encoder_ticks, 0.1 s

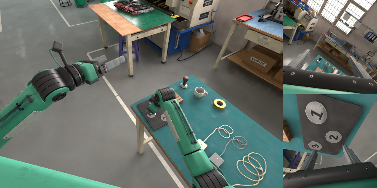R joints 27 -7 -31 78 12 -81 -32, 639 64 66, 31 28 -91, -88 45 -16, 72. L joints 12 53 -10 140 35 -38 -129, 537 217 447, 85 -53 -7, -46 -80 39, 110. Torso joints 763. Camera 131 19 752, 65 14 -75, 21 -98 0
2358,1965,1698,2939,2187,1128,1685,72,2180,2651,1933,3640,2450,1615,575,110,763

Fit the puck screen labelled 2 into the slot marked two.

2346,1943,1737,2913,2199,1129,1743,72,2180,2650,1933,3640,2450,1614,575,110,763
